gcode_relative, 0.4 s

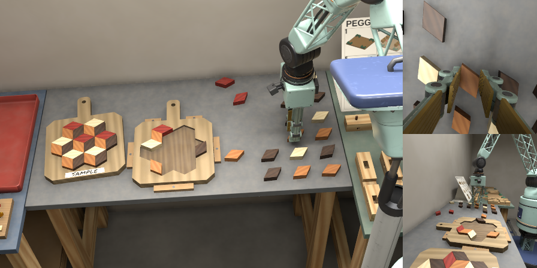R 602 288 837, 0 0 -100, 100 4 0, 33. Base. Camera -634 521 2285, 65 3 -76, -3 -100 -6

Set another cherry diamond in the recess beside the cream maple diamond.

G91 G1 X-4.9 Y44.9 Z39.7 A-0.1 B0.1 C10.3 S24.4
